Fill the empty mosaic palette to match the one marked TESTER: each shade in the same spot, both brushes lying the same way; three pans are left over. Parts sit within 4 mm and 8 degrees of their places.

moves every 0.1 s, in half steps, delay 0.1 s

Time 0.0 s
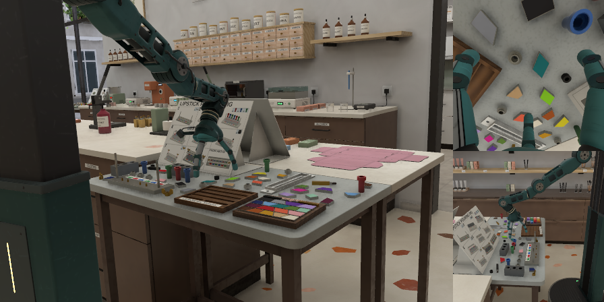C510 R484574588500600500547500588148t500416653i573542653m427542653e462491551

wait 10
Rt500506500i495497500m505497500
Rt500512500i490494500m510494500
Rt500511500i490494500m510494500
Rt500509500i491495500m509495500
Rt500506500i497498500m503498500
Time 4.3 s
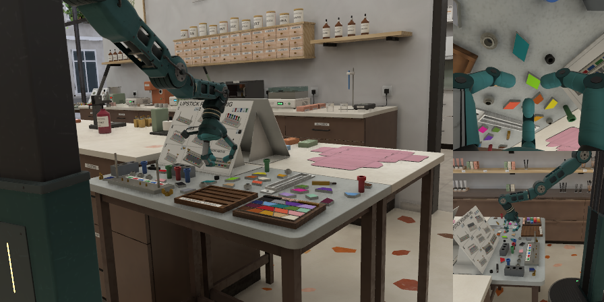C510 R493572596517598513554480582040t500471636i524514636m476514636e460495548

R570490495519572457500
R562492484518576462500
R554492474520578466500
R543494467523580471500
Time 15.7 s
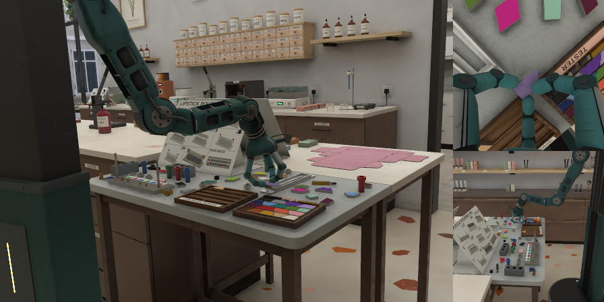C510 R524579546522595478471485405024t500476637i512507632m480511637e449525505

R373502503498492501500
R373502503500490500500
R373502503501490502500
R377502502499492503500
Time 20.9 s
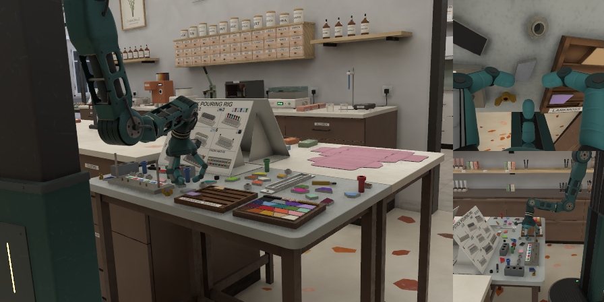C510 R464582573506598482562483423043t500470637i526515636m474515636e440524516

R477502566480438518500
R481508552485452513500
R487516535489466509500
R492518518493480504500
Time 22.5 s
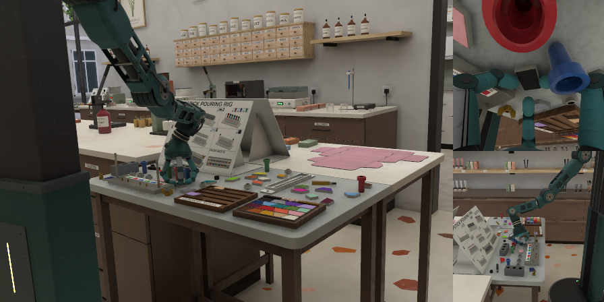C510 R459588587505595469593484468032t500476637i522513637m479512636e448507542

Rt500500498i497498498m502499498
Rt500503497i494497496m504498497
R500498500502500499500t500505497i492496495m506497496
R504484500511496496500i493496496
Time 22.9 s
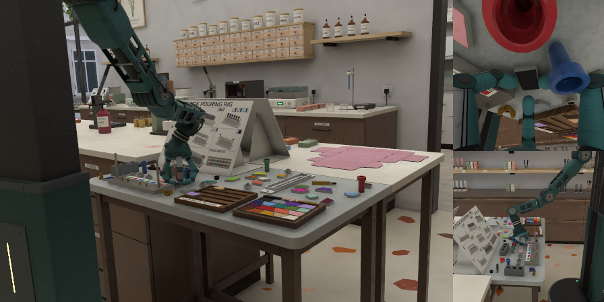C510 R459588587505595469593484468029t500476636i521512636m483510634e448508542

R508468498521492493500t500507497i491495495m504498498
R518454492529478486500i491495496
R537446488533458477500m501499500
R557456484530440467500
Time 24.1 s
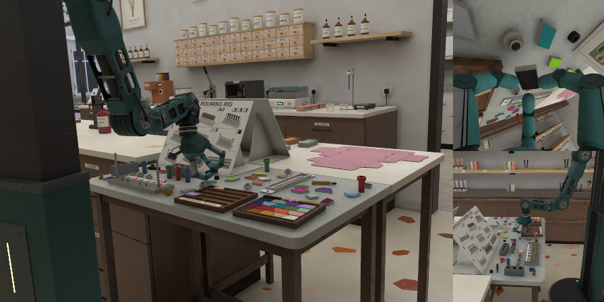C510 R490576579552580528548445568025t500476637i521512637m487507632e439524516

R541500459458416487500
R534498454456416495500
R527498446456416504500
R519498441462414510500
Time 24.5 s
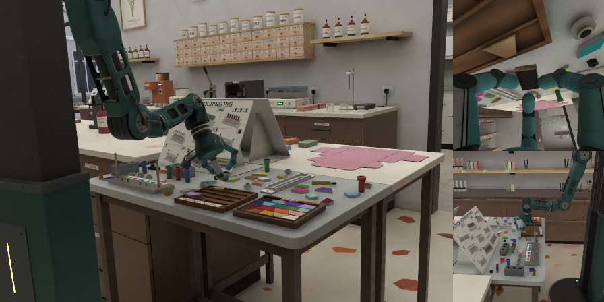C510 R499576569537587534483471594025t500476637i521512637m487507632e440526510

R510500437470412512500
R501500433478410510500
R496500427489410504500
R489500424496412500500
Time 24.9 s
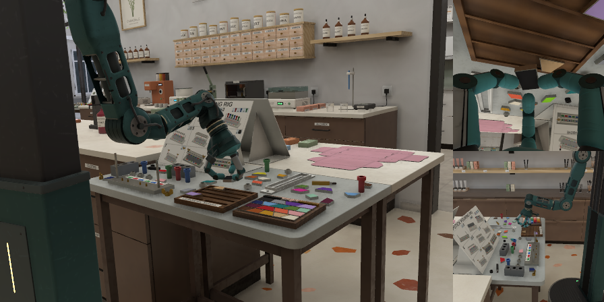C510 R501576555507595531428484567025t500476637i521512637m487507632e437528500

R484500422499414498500
R482504423499416498500
R482510427499422498500
R486520443499438498500
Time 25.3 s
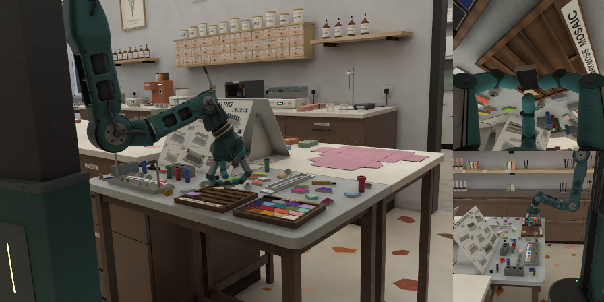C510 R497577538488595529402484512025t500476637i521512637m487507632e429529491

R492532465499462498500
R495532482500482500500
hold
hold
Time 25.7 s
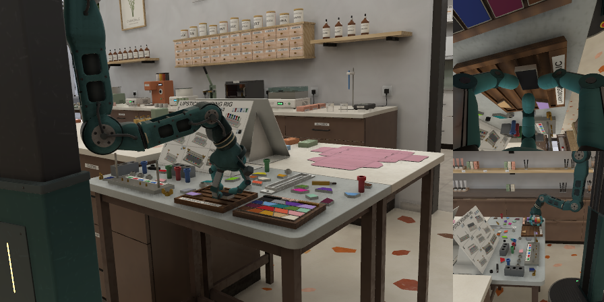C510 R495582531482595525402485487025t500476637i521512637m487507632e427529490

hold
R499502498500490500500
R500504496500484500500
R500504496500488500500
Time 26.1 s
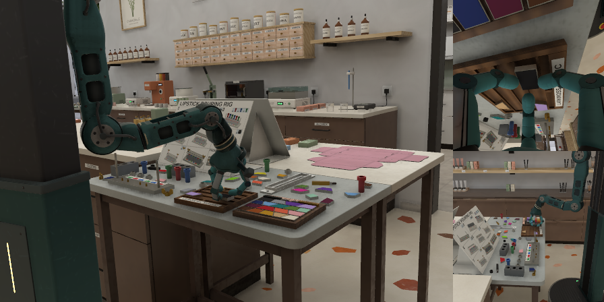C510 R495583531481595524403485482025t500476637i521512637m487507632e427529490

R499506498
R500510500
R500510500
R502508499
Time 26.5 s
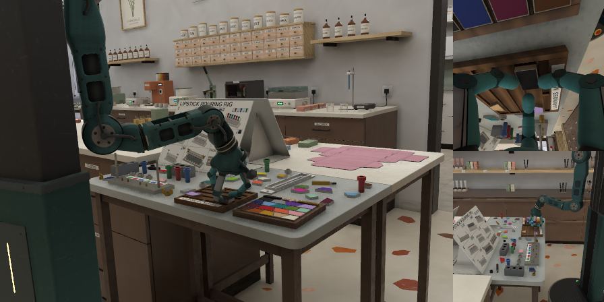C510 R495584531480595524404485479025t500476637i521512637m487507632e428529490

R502508499t500505497i493496495
R502504499t500502499i498499499
Rt500499500i501500500
Rt500498500i501501500m499501500
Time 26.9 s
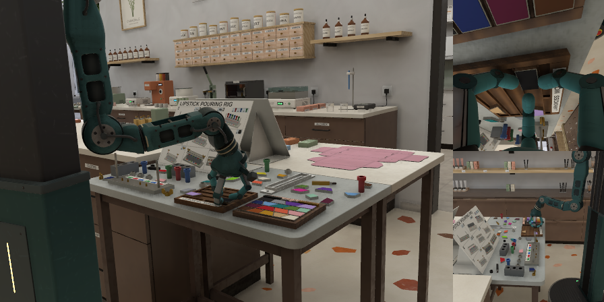C510 R495585531480595524403485479025t500476637i521512637m487507632e428529490

Rt500497500i502501500m498501500
Rt500497500i503502500m497502500
Rt500495501i505503501m493504501
Rt500495501i505503501m492505503
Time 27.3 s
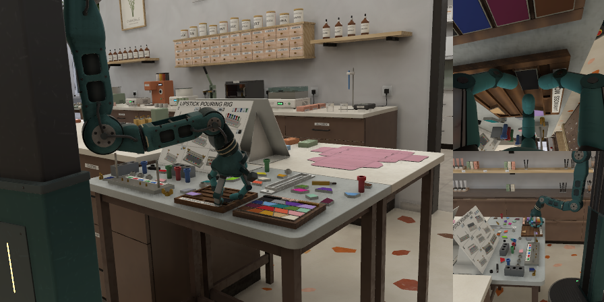C510 R495585531480595524403485479029t500474636i522513636m485509632e428529490

Ri505503501m493504503
Ri502501500m495503503
Rt500502500
hold
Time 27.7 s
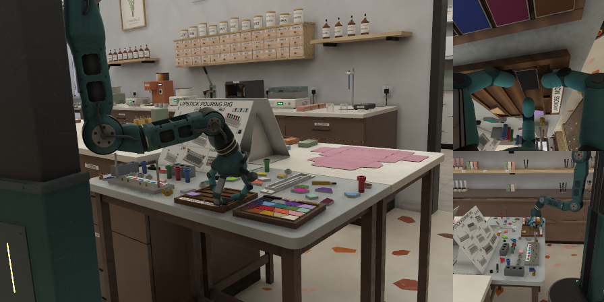C510 R495585531480595523403485479041t500469637i525515636m477513636e428529490

Ri501500501
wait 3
Rt500501499i500500501
hold
hold
Ri500500501
Rt500502499
hold
hold
R493484508499498498500
R486468520498496492500
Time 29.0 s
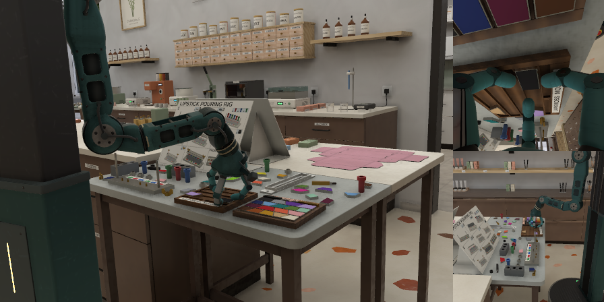C510 R495585531480595523404485479040t500472637i525514637m476514636e428529490

R472468543496494484500t500500501
R456478568493490476500i499500499
R445488586492486470500t500499500
R439496592493486467500t500499500
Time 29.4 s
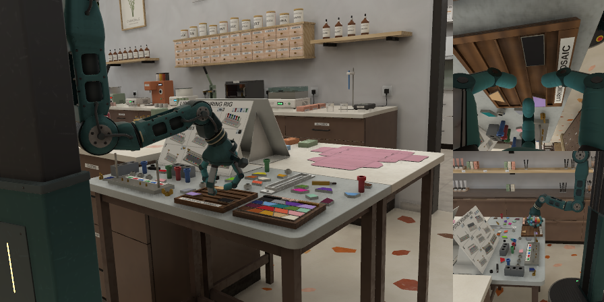C510 R488579542492598518404497473039t500473637i525514637m476514636e423529487

R438500594495484466500
R438504594495484466500
R443510590497486467500
R450518579499488473500
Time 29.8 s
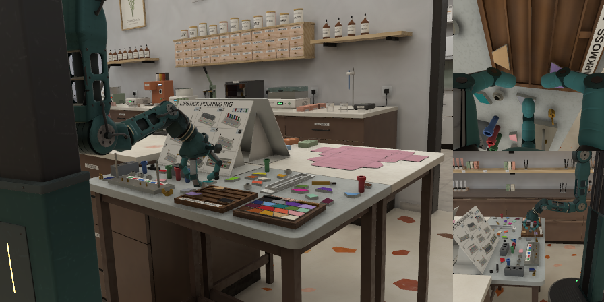C510 R475579562516598513410520462039t500472637i524514636m476514636e425529487

R466528554499490482500
R482534529501494490500
R492524509
hold
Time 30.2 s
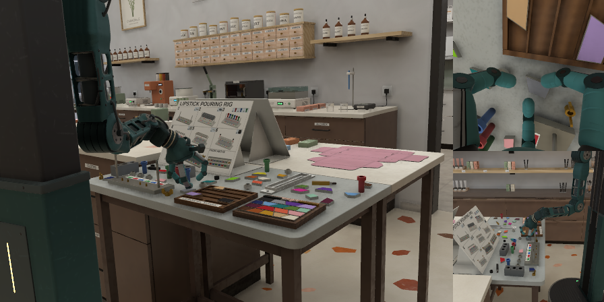C510 R469586572528595514415531457039t500472637i524514636m476514636e426529492

hold
R500500500500500500500
R500500500
R500502500
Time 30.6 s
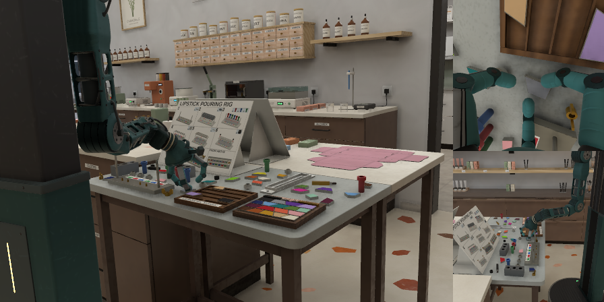C510 R469586572528595514415531457039t500472637i524514636m476514636e426529491

R500508500
R501512502
R501512502
R500510500t500505500i496498500m504498500
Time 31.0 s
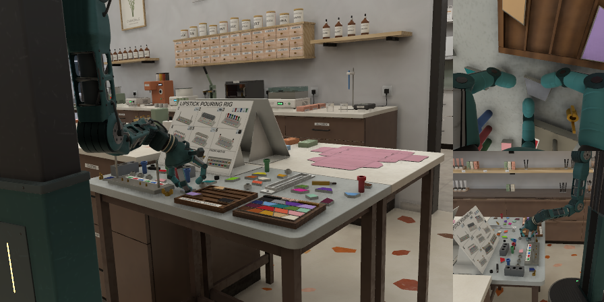C510 R469588572528595514415531457039t500472637i524514636m476514636e426529492

hold
Rt500505500i496498500m504498500
Rt500503500i496498500m504498500
Rt500498500i499500500m501500500
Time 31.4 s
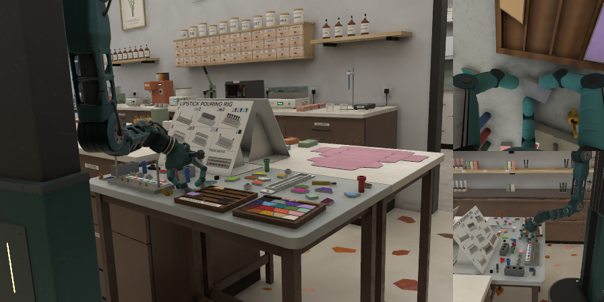C510 R469588572528595514415531457031t500477637i521512637m479512637e426529492

Rt500499499i497498498m503498498
Rt500502498i494497496m506497496
Rt500505497i492495495m508495495
hold
hold
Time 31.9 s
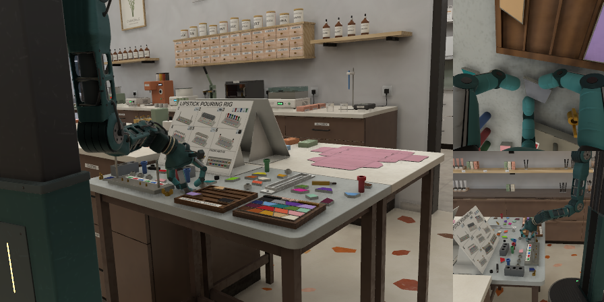C510 R469588572528595514415531457029t500480634i521512637m479512637e426529492

hold
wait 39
R502488499500504500500
R504466500502510499500
R517450502509526495500
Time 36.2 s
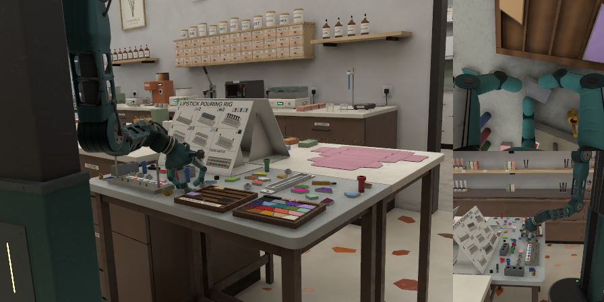C510 R470587572528595514414531459028t500481633i521512637m479512637e426529492

R532444500518550492500
R544456501527570491500
R551478501535582492500
R556496501538588495500
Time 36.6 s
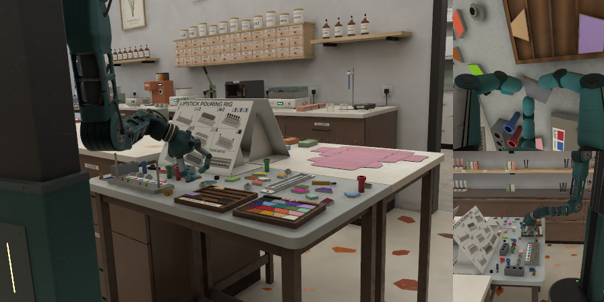C510 R477576572538591515408539501028t500481633i521512637m479512637e428529500

R555500499542588497500
R551500497546586500500
R547500494548584503500
R543500492551582508500
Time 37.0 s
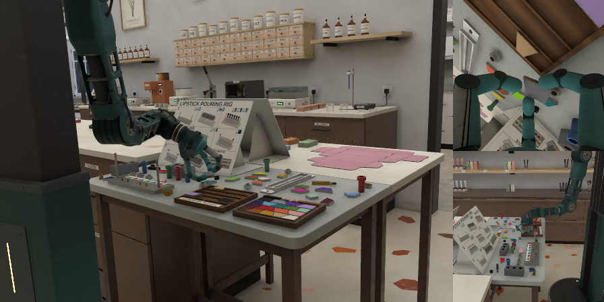C510 R489576571550585515432527568028t500481633i521512637m479512637e432526512

R540498489556578510500
R535500485558574513500
R530500483561570519500
R524498482561568523500
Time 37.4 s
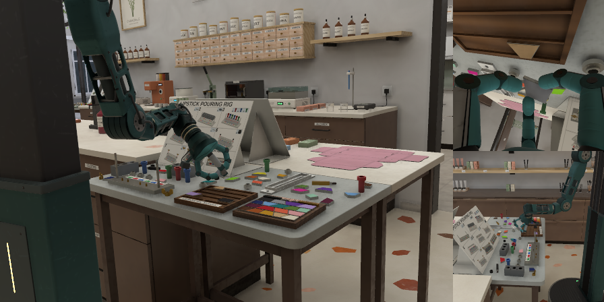C510 R496576569553583520475493597028t500481633i521512637m479512637e436525514

R519498478560564528500
R513500474555562533500
R507500471552560540500
R503498469551558542500
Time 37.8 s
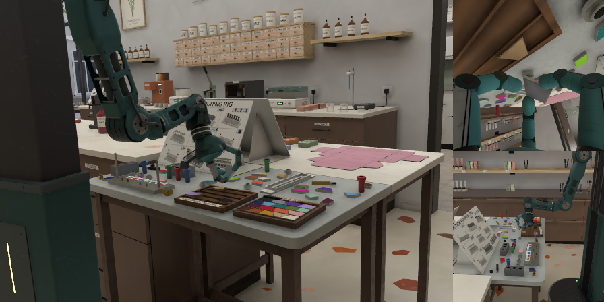C510 R501576564548582532534449579028t500481633i521512637m479512637e440527506

R497500467551556545500
R492500465550554548500
R487500461550556548500
R482500460548556549500
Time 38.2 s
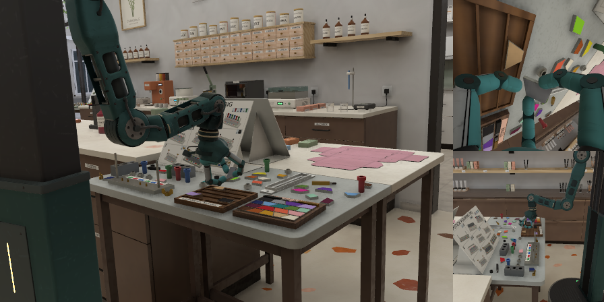C510 R500576558537582543574445540028t500481633i521512637m479512637e439528500

R476502458545558551500
R474500457539560554500
R470500455534562557500
R468500456529564559500
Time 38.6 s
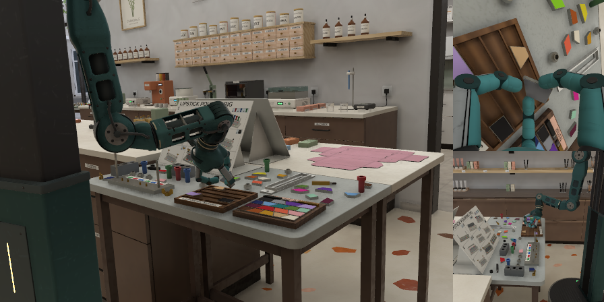C510 R494576548528578556596480480028t500481633i521512637m479512637e431529491

R467500457523564561500
R473506465505558562500
R482514476479546565500
R494522490462528567500
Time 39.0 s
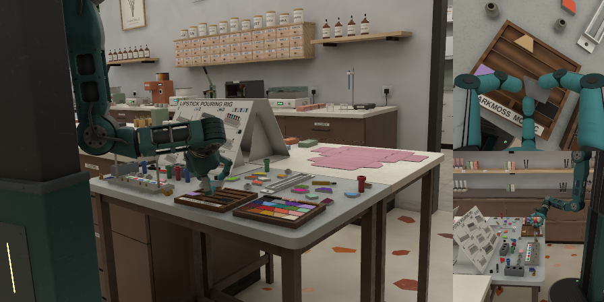C510 R487577539516584552575524439028t500481633i521512637m479512637e427529490

R502530499452512566500
R505524502459504550500
R503510501480500525500
hold
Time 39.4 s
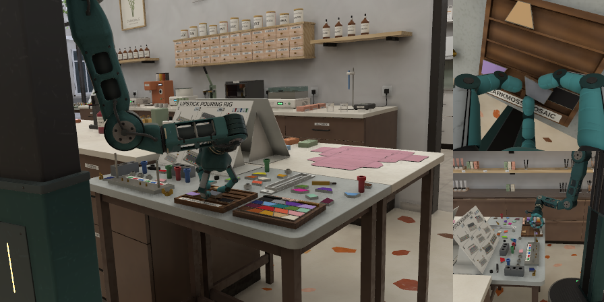C510 R487582538482595525557531424028t500481633i521512637m480512637e443527494

hold
hold
hold
hold
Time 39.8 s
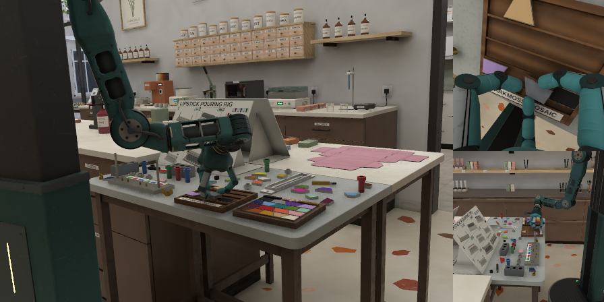C510 R486582537481595525557531424028t500481633i521512637m480512637e443527494

R505502502
hold
hold
hold
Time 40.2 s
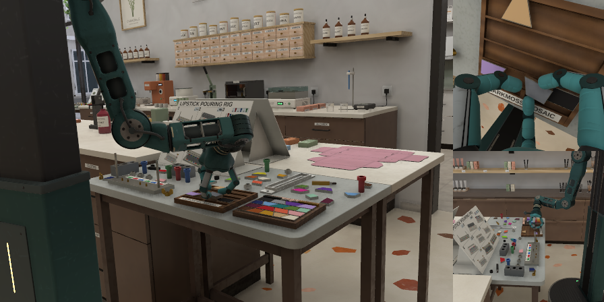C510 R487583538481595525557531424028t500481633i521512637m480512637e444527494

hold
hold
R494490510500496500500
R487480526500490500500
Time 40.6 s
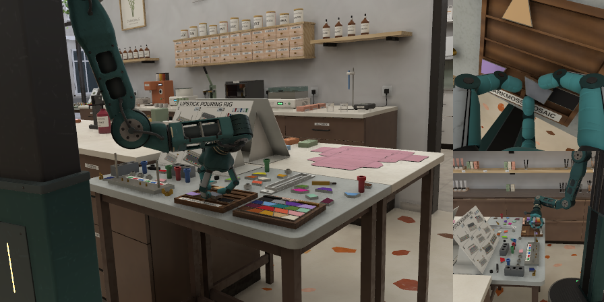C510 R487583538481595525557531424028t500481633i521512637m480512637e444527494

R473484554500476500500
R459492583500462500500
R449498602500454500500
R447500610500450500500
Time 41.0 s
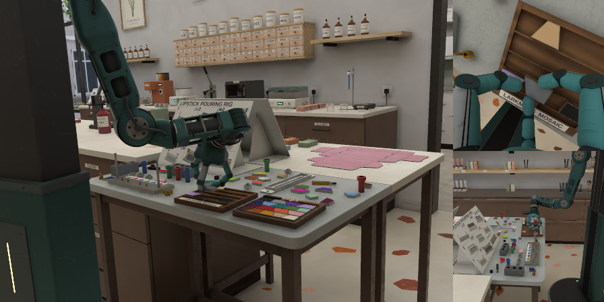C510 R480580551477595520572531438028t500481633i521512637m480512637e448526501

R445500614501450502500
R445500611501450502500
R448504603503452501500
R454512593503458501500
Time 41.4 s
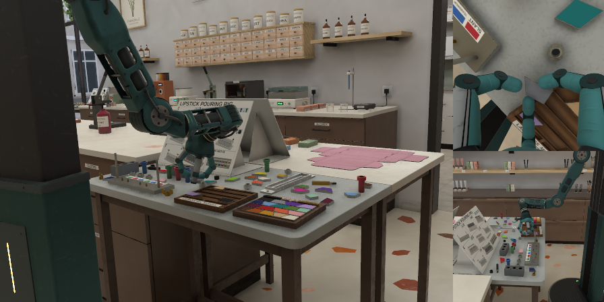C510 R469580572471595511588531464028t500481633i521512637m480512637e453521515

R467524564500472500500
R483530535500484500500
R493520513
hold
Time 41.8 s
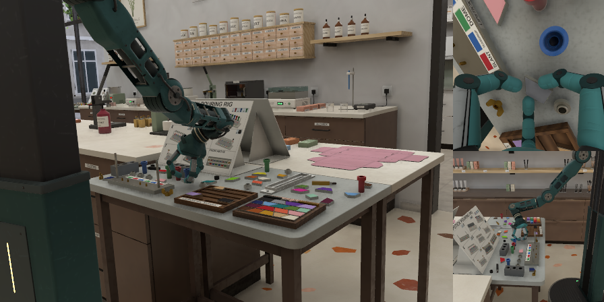C510 R462585586469595504594531486028t500481633i521512637m480512637e459509533

R501500497
hold
hold
hold
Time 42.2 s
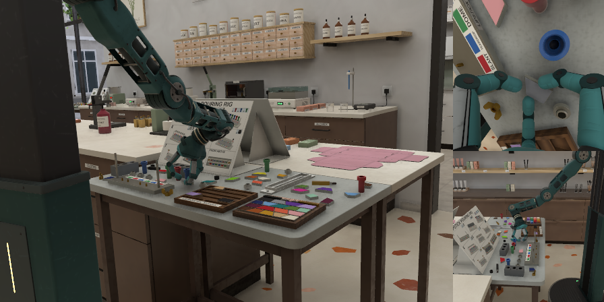C510 R462585586469595504594531486028t500481633i521512637m480512637e459509534

hold
R498500501
hold
hold
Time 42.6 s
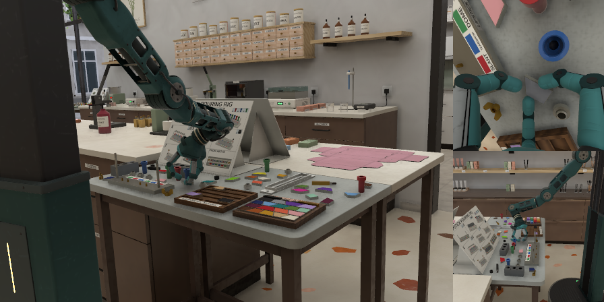C510 R461585587469595504594531486028t500481633i521512637m480512637e459509534

hold
R500506500
R499514498
R500514500
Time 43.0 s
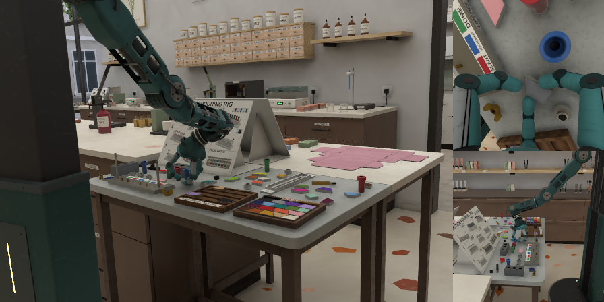C510 R461587587469595504594531486028t500481633i521512637m480512637e460508535

R502510499t500499500
R500506500t500498501i495497496m505497496
Rt500494502i500500498m500500498
R500500500t500492503i503502500m497502500
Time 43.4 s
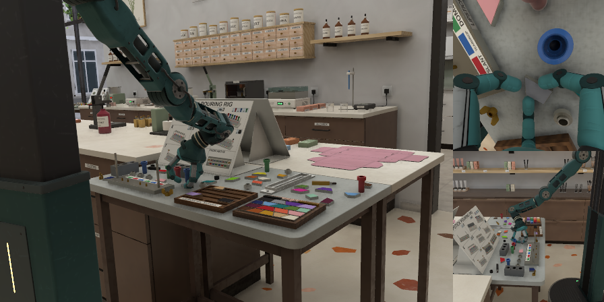C510 R461588587469595504594531486029t500480634i521512636m479512636e461507536

Rm496502501
Ri503502501
hold
hold
hold
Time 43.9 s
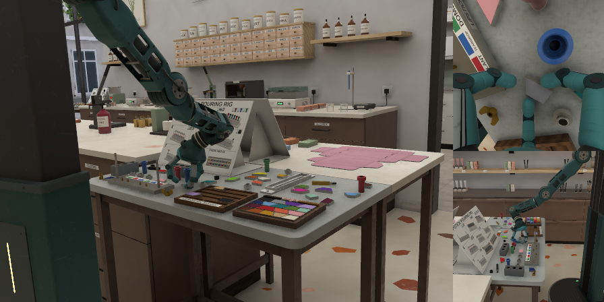C510 R461588587469595504594531486039t500472637i524514636m476514637e461507536

hold
R501484502503506496500
R503470501504514491500t500498500i501501500m499501500
R504474495505526484500
R505484497505538476500t500499500
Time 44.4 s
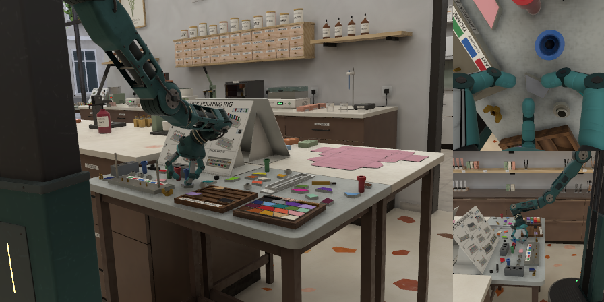C510 R462585587474596508594527480041t500471637i525514636m475514637e457512530

R505490497505546472500
R509494500503558464500
R512500500499566457500
R512502500494566457500
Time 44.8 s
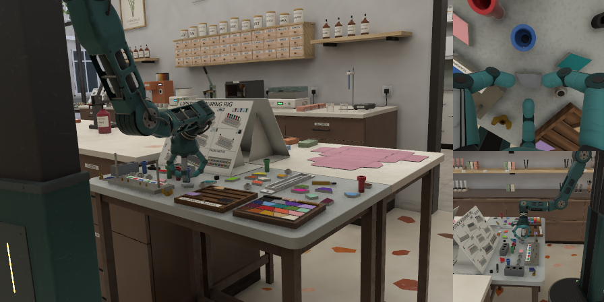C510 R465583587503599514583505445042t500471637i525515636m475515637e444523515

R510504501495558462500
R506512503497538474500
R504518503497520486500
R503514501
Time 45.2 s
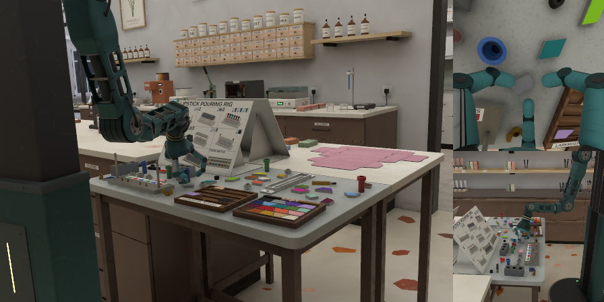C510 R467585587529596504558486420042t500471637i525515636m475515637e435526509

hold
hold
hold
hold
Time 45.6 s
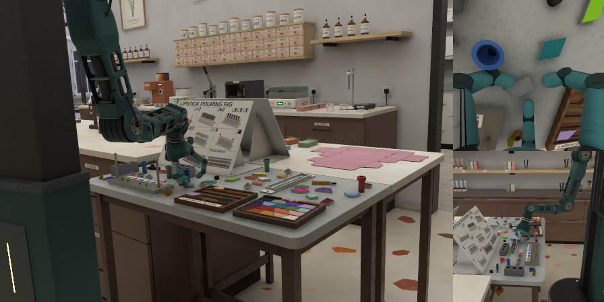C510 R468586587531595503556485419042t500471637i525515636m475515637e434526510

R499506498500502500500
R499512498
R497514499
R498510501
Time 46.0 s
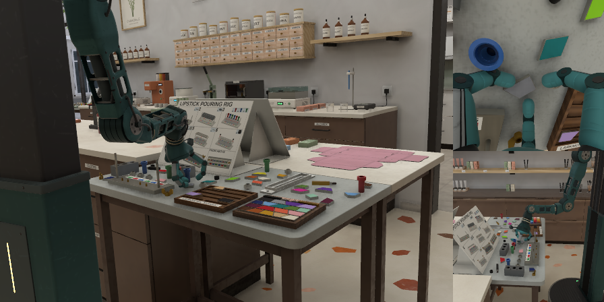C510 R467587586531595503555485418042t500471637i525515636m475515637e434527509

R500506500
hold
hold
R500500500t500504500i498499500m503498500
Rt500506500i496498500m505497500
